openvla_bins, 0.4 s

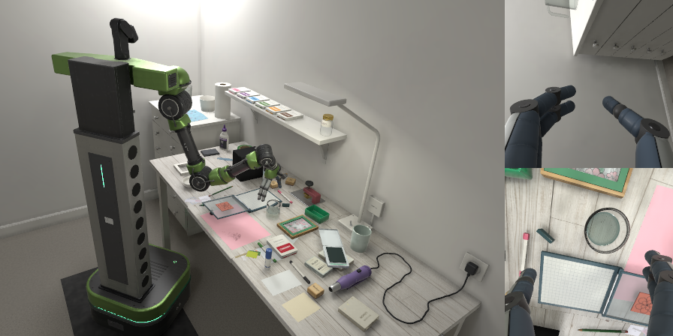R 91 117 1761, -4 89 45, -61 33 -72, 126, tips 0 -80 143, 12 80 144, -12 80 144. L -801 -354 2291, -5 -13 99, -4 99 13, 36, tips 0 27 145, 12 -26 147, -12 -26 146. Base. Camera 1024, 5 -89 -46

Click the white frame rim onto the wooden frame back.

73 102 172 129 95 112 255 128 128 128 128 128 128 128 128 128 128 128 128 128 128 128 73 128 128 128 128 128 128 128 128 128 128 128 128
